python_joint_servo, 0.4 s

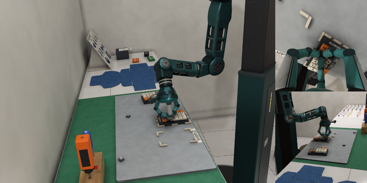R joints -59 -1 108 39 -95 111, 178 298 43, 0 0 -100, 72 -69 0, 12, tips 0 -14 137, 12 7 137, -13 7 137. Torso joints 741. Base. Camera -482 1188 663, 63 -67 -39, -75 -65 -9
arm.servo_j([-1.030, -0.014, 1.880, 0.683, -1.661, 1.931])
arm.gripper.move(0.012)
arm.move_thumb(0.000, -0.014, 0.137)
arm.move_index(0.012, 0.007, 0.137)
arm.move_middle(-0.013, 0.007, 0.137)
torso.move(0.741)
base.move(0.000, 0.000, 0.000)

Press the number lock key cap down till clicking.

arm.servo_j([-1.029, -0.017, 1.848, 0.682, -1.634, 1.908])
arm.gripper.move(0.003)
arm.move_thumb(0.000, -0.011, 0.136)
arm.move_index(0.009, 0.005, 0.136)
arm.move_middle(-0.010, 0.005, 0.136)
